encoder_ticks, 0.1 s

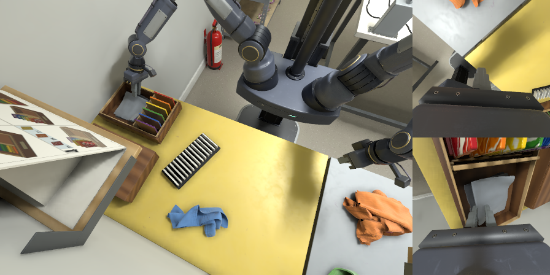R joints 88 33 40 87 -22 31 -138, 375 -648 66, 44 -12 -89, 90 0 44, 16. L joints -16 14 -26 114 -5 57 40, 360 242 143, -10 -18 -98, 71 -70 6, 0. Torso joints 470. Base. Camera 740 -70 801, -36 -21 -91, -43 90 -4
3046,2424,2503,3037,1801,2398,481,16,1861,2205,1752,3350,1989,2699,2501,0,470,0,0,2048

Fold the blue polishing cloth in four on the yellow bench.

3015,2381,2484,3023,1796,2468,518,16,1861,2205,1752,3350,1989,2699,2501,0,470,0,0,2048
